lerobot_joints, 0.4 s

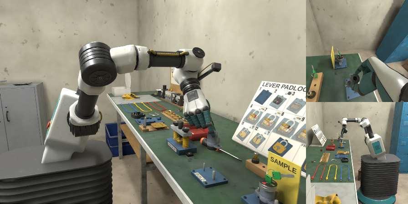R joints 22 134 92 -89 95 -44, 458 -531 151, 34 -25 -91, -60 -80 0, 15, tips 15 26 124, 16 66 125, 7 45 62, -10 43 56, -22 41 51. Torso joints 72. Base. Camera 57 -1041 365, 37 91 -19, 93 -38 -2
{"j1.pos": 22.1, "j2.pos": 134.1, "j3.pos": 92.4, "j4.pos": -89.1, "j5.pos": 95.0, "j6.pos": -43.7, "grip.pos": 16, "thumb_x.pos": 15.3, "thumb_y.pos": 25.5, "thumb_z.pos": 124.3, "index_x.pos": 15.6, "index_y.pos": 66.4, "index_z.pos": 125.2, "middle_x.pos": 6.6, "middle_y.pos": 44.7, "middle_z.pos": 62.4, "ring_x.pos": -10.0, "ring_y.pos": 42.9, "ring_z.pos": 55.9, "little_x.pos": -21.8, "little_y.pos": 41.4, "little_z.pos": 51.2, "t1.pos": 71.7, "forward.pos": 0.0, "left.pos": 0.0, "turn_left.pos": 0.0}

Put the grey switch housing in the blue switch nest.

{"j1.pos": 19.1, "j2.pos": 128.9, "j3.pos": 96.2, "j4.pos": -92.3, "j5.pos": 98.7, "j6.pos": -31.8, "grip.pos": 0, "thumb_x.pos": 16.2, "thumb_y.pos": 36.8, "thumb_z.pos": 121.2, "index_x.pos": 16.7, "index_y.pos": 55.0, "index_z.pos": 122.3, "middle_x.pos": 6.5, "middle_y.pos": 44.7, "middle_z.pos": 62.3, "ring_x.pos": -10.2, "ring_y.pos": 43.2, "ring_z.pos": 55.6, "little_x.pos": -21.2, "little_y.pos": 40.7, "little_z.pos": 51.4, "t1.pos": 71.7, "forward.pos": 0.1, "left.pos": 0.0, "turn_left.pos": 0.0}
